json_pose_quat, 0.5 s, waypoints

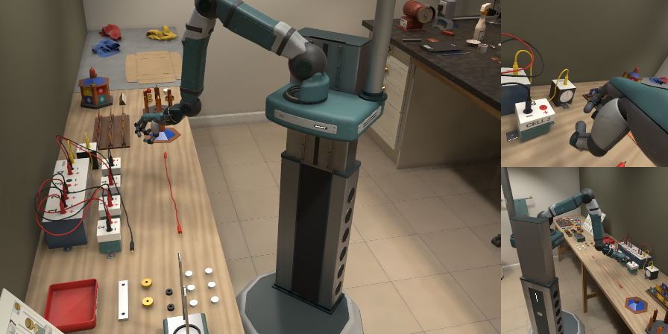R 251 -540 133, 41 -28 -87, -16 -96 23, 9, tips 18 30 107, 17 65 108, 6 43 74. Base. Camera 1353 645 947, -72 -47 -50, -55 83 1
{"arm": {"position": [0.251, -0.540, 0.133], "rotation": [0.131, 0.965, -0.052, 0.221], "gripper": 0.009, "thumb": [0.018, 0.030, 0.107], "index": [0.017, 0.065, 0.108], "middle": [0.006, 0.043, 0.074]}, "base": [0.000, 0.000, 0.000]}

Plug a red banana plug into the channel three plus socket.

{"arm": {"position": [0.181, -0.557, 0.112], "rotation": [0.131, 0.985, 0.115, -0.009], "index": [0.017, 0.064, 0.108]}}
